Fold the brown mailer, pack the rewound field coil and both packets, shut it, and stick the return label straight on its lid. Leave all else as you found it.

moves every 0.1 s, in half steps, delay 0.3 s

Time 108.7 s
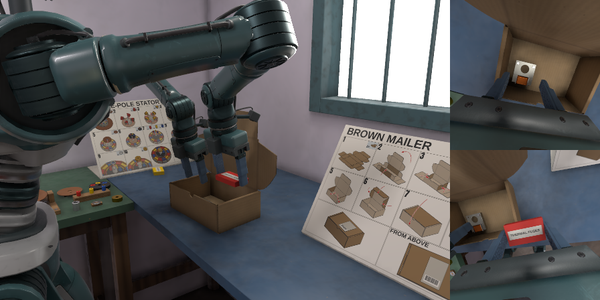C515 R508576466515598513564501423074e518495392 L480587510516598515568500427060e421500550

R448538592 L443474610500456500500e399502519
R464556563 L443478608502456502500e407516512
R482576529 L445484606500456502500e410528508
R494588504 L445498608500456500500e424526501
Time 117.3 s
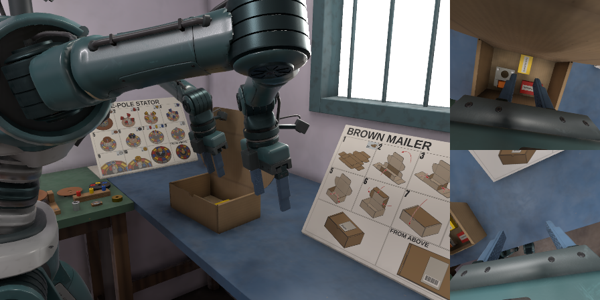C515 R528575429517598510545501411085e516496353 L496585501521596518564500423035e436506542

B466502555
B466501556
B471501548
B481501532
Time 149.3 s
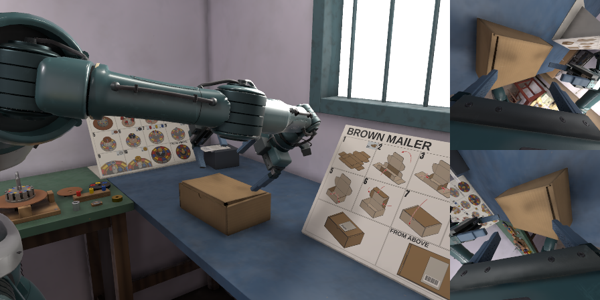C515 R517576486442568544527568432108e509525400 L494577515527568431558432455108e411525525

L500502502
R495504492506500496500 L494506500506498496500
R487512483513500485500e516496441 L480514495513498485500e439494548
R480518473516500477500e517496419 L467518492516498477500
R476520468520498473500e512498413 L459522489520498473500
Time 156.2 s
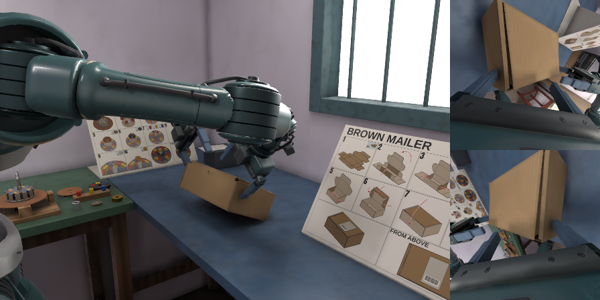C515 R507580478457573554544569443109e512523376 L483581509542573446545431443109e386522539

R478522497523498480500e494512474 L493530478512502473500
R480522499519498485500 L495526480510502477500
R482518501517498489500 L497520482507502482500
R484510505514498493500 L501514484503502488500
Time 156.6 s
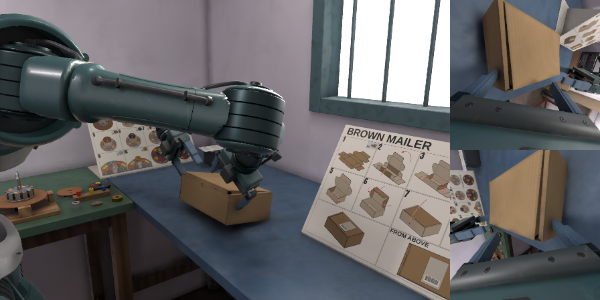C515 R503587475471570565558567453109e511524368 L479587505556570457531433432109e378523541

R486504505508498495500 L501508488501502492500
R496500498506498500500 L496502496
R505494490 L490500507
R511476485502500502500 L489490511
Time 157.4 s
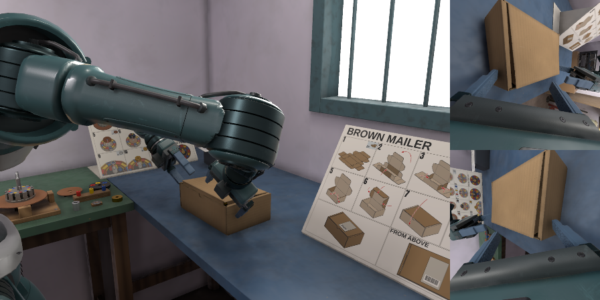C515 R503588472478566572564565460108e510524362 L476590506564566461523435428108e373524542

R498478524451514487460 L491476515502498502460
R494490528451512485460 L489478521506496502460
R488506533453510485468 L490478527510496503460
R480520537457508487500 L488478529512496505464
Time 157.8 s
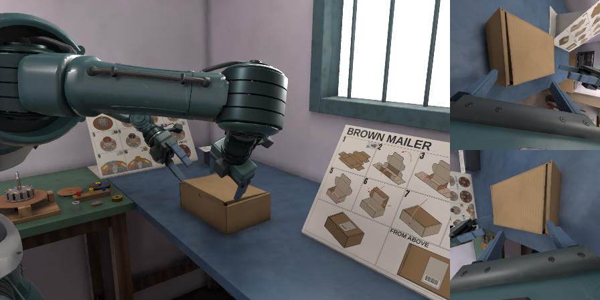C515 R503580474486582555564550442077e513510375 L474585508564566461523435428108e370521543

R477530540459506487500 L488480531514494505500
R475532540461506487500 L488480531514494505500
R474530538465506488500 L488482529512494505500e490466503
R484520523478502493500 L493488518508496503500e498480500
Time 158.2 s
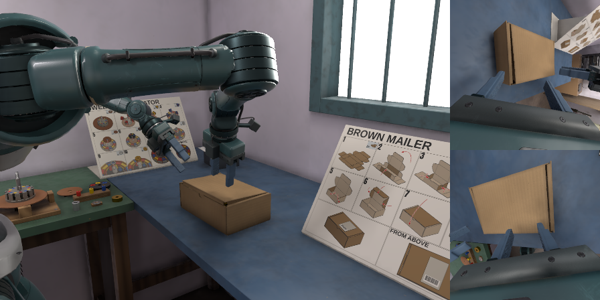C515 R500582482498597525563521425041e510506400 L472580513564570468527441424073e367515543

R493508509 L498494506e500494500
hold
hold
hold
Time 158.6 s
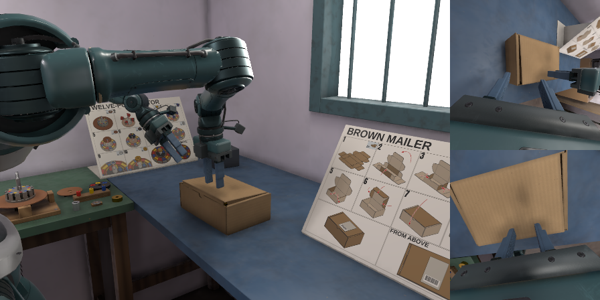C515 R496587488505600504561500421040e504507416 L470577518563574476531448420060e366511544

hold
hold
R500498500 L498500498
hold
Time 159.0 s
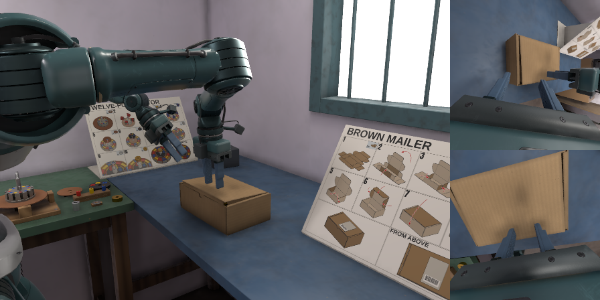C515 R496587488505600504562500421040e504507416 L470577518563574476531448420060e366511544

hold
hold
R500518500500502500500
R502532500500504500500
R500530500
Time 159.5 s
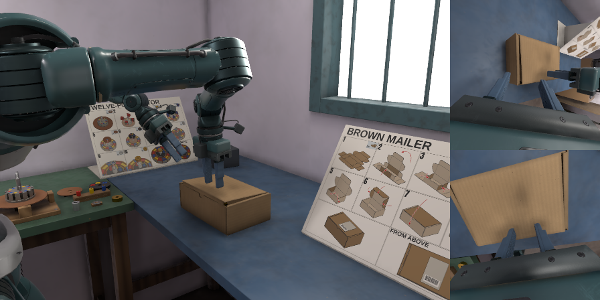C515 R496587488505600504562500421040e504507416 L470577518563574476531448420060e366511544

R500518500e498504506
R500514500
R500512500 L500502500
hold
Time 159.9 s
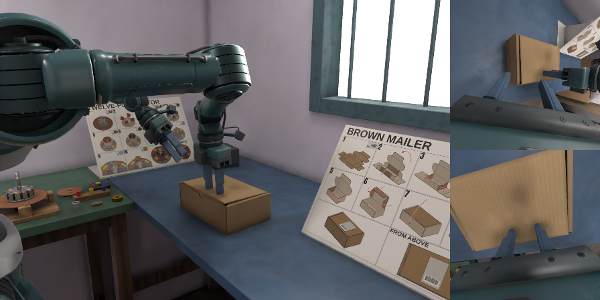C515 R496592488505600504560500420040e503510417 L470577518563574476531448420060e366511544

hold
hold
R500510500
R500516500
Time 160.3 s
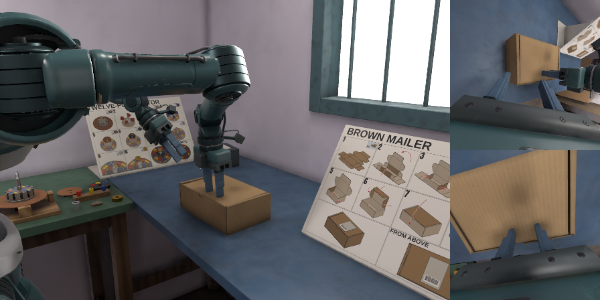C515 R496593488505600504560500420040e503510417 L470577518563574476531448420060e366511544

R500516500
R500516500500500500500
hold
hold
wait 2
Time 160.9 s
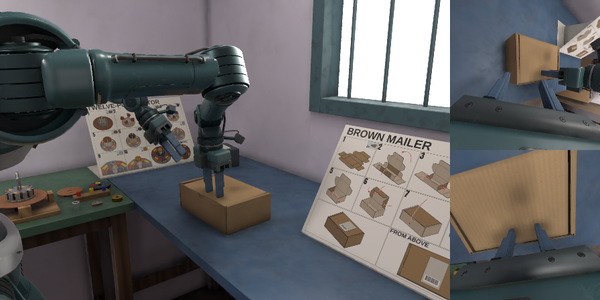C515 R496594488505600504560500420040e503511417 L470577518563574476531448420060e366511544

hold
L502500502
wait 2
L502502502
hold
R502502500 L502502524514504503467
R504478502 L500498566542512505500
R516452501502500502500 L498496594563518506500
R534438498504500506500 L497494602569520507500e516466497
R556448494507500512490e518482465 L497496602571520509500e518470497
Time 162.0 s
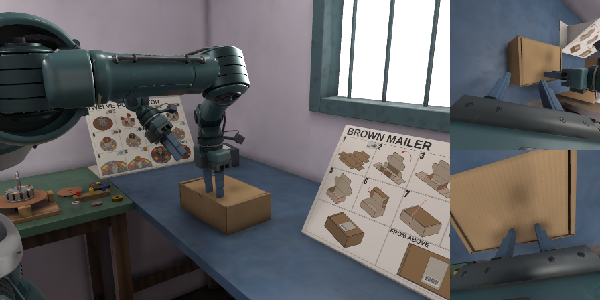C515 R496592488505600504560500420040e503510417 L470577524560578485529461413049e367509544

R576462493509500515500 L499494604571518509500
R584474492509500515500 L499496604571518507500
R582490490509500515500 L499500602569518507500
R564492496507500512500 L499504600571520507500
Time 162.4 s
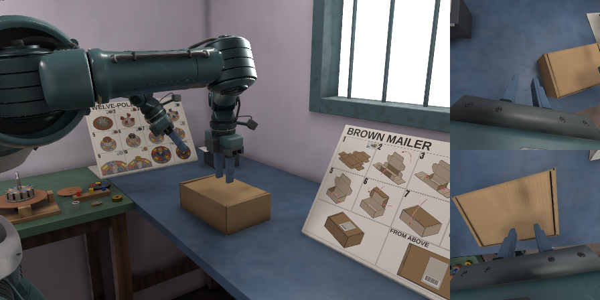C515 R507581487498600509560509421030e507506410 L469576546556581518515511402027e369503543

R532498496 L501510598571520507500
L501514598571518507500
Re502500500 L501516598571518507500e514538499
L500518596569520507500
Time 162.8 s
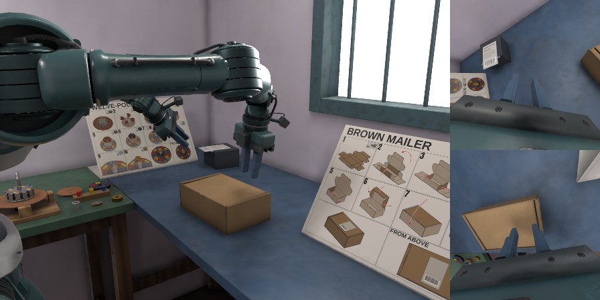C515 R520579486489598514559517421030e508510407 L469577568557567548500559419027e371506543

R500500500502500500500 L502518596569520507500
L504518592565518506500
R500500502500500500500 L510522582554514504500
L517526569538510503500e543554479
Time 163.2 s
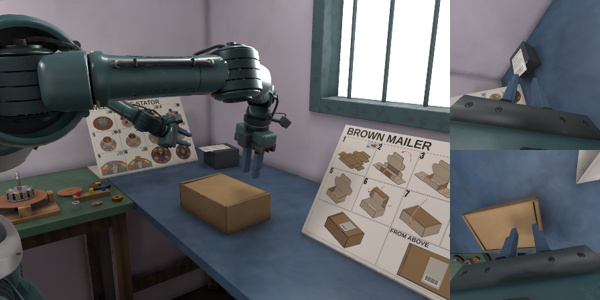C515 R520579486490598514559517421030e508510407 L470580589562539568486591460027e374516543

L526530554522506503500
L525524536
L511514515502500500500
hold
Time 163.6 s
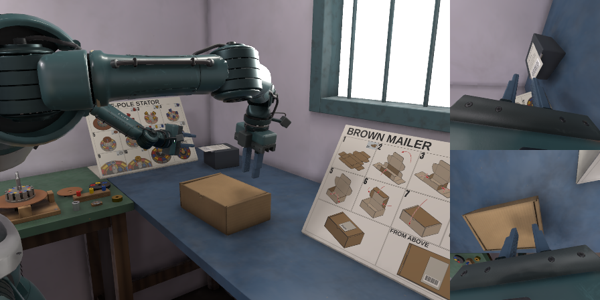C515 R520579486490598514559517421030e508510407 L473586604567520571481598490027e383529539

hold
hold
hold
hold
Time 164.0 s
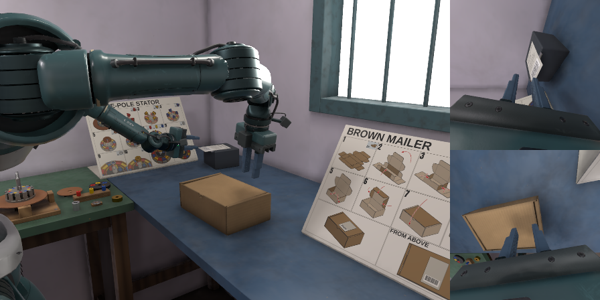C515 R520579486490598514559517421030e508510407 L475587606567520571481598491027e386531537

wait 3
R500498500e500500500 L500498500e496500504
Re500504500 Le494504506
Re500510498 Le490504507
Re500512498 Le489504509
Re500516498 Le487508511
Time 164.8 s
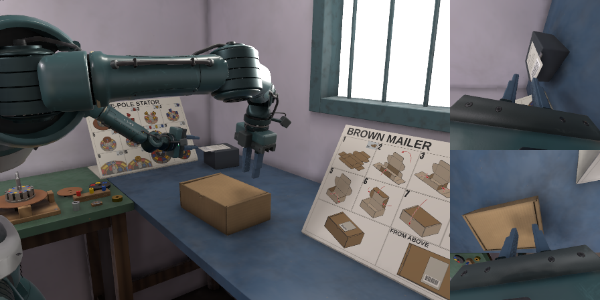C515 R520579486490598514559517421030e508510407 L475587606567520571481598491027e385532538

Re500518496 Le487510509
Re500520498 Le487510509
Re500520498 Le487510509
Re500522498 Le487512509
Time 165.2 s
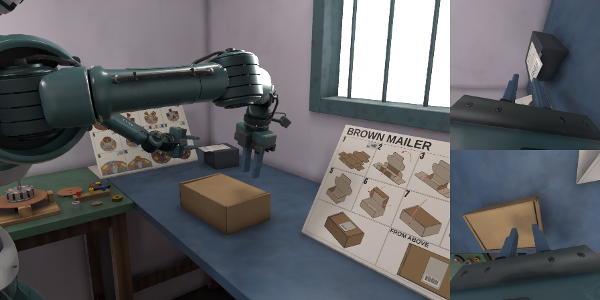C515 R520579486490598514559517421030e508513406 L475587606567520571481598491027e383533540

Re498522498 Le486514505
R502500500e498522500 Le488512505
Re498520500 L500500500e490510505
Re498516500 Le490510503
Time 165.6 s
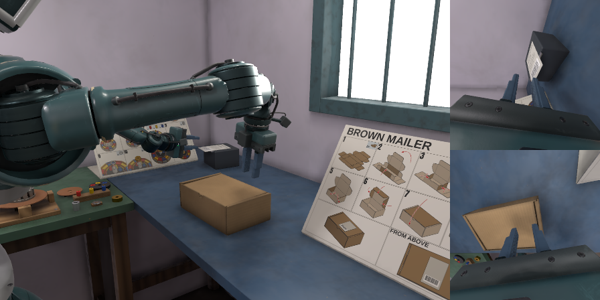C515 R520579486489598514559518421030e508518405 L475587606567520571481598491027e380536541

Re498512502 Le492508503
L500500498
R500502500
hold
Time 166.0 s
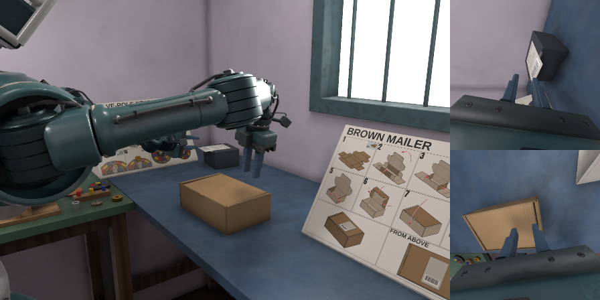C515 R520578486489598514559518421030e508521405 L475587606567519571481598491027e378538542

hold
hold
hold
L504524504
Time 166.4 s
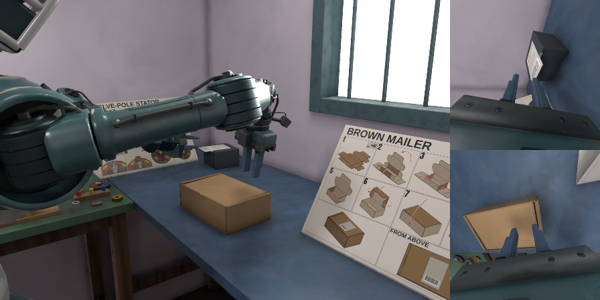C515 R520579486489598514559517421030e507522405 L475587606567520571481598491027e378538542

L511546511
L519544519
L526524524500502498497
R500500500 L526512524
L519508521500500500476
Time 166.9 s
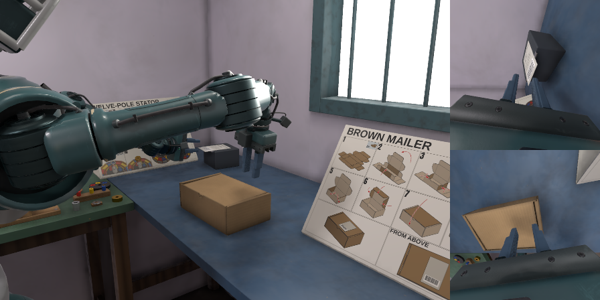C515 R520579486489598514559517421030e507522405 L476593608567520571481598491027e382544541

L511504513
hold
hold
L500506500
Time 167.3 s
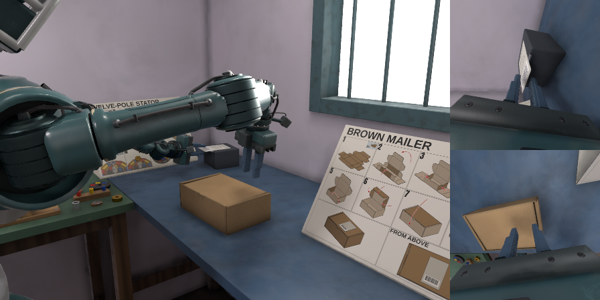C515 R520579486489598514559517421030e507522405 L481596613568519571482598491011e389549538

hold
L500506500
L500488500
L500466500
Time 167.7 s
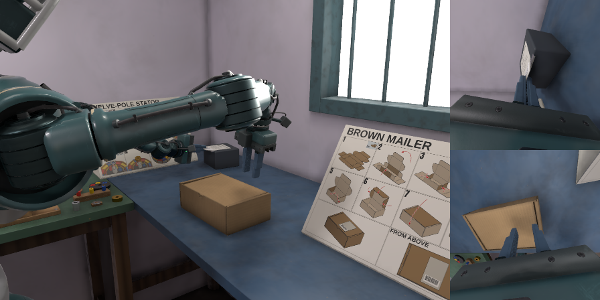C515 R520579486490598514559518421030e507522405 L481595613568518571483598492000e389549538

L500440500
L498430498
L498426500e483440509
L498430500
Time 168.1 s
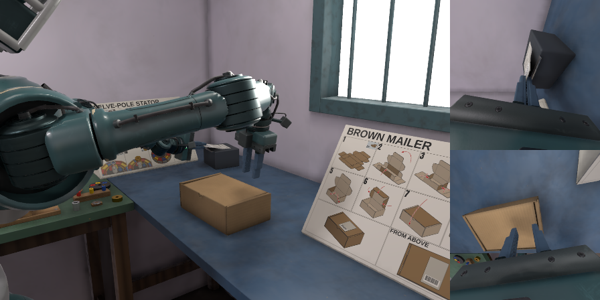C515 R520579486489598514559517421030e507522405 L481588613568519571482598491000e387544539

L500456500
L500484500
hold
hold
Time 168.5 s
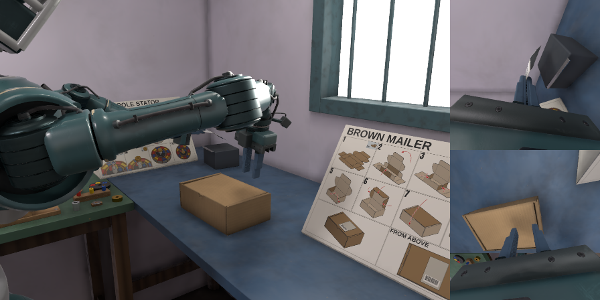C515 R520579486489598514559518421030e507522405 L481575613568519571482598491000e384533541

R485478457499498492500 L499482454494498504500e476470504
R470456416499498484500 L496464406489496509500e456448507
R465442396501498480500 L492452378487494513500e454448505
R465446402499498480500 L492456380485494513500e468446498
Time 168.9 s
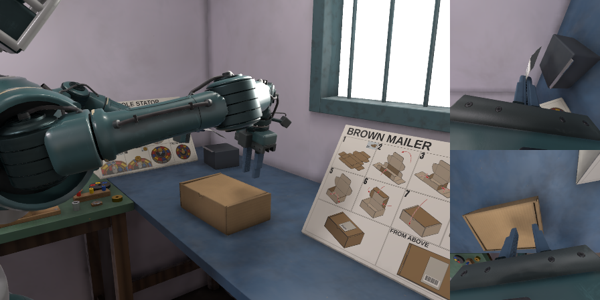C515 R519578483491599513560516422030e508520402 L481574610567521571481598489000e382531541

R468452410499498482500 L494460384485496513500
R470454412499498484500 L494458384487496513500
R470454414499498484500 L496460380489496511500
R473458422497498484500 L500468380491496509500e519456485
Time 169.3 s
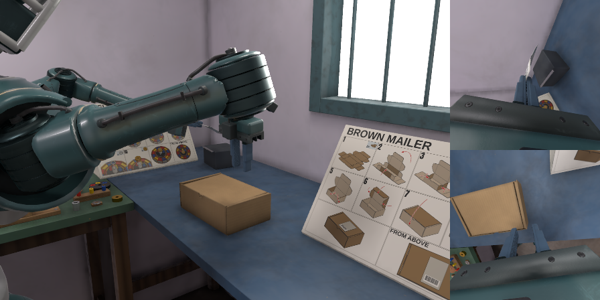C515 R512566462506599514563507423030e510511379 L479564584562534570473594479000e375519541

R483474451 L504480377494494504500e537464481
R495490480 L510490375496494502500e553474478
L514498377498494500500e564480474
R500500500500500500500 L516500377500494498500e574484469
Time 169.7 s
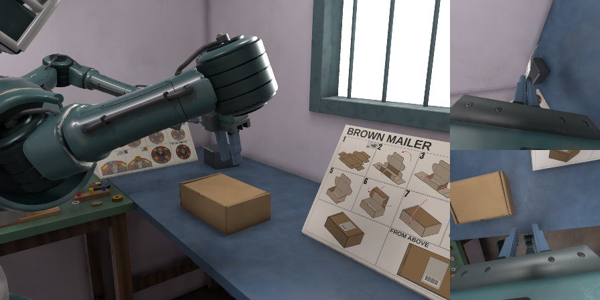C515 R506558447516598513564500423030e508508365 L479557559558542570468591472000e378510538

R500500500 L518504377504494498500e588490460
L520512378506494498500e595498451
L524520384510494493500e602508441
L529530388513494489500e609512424
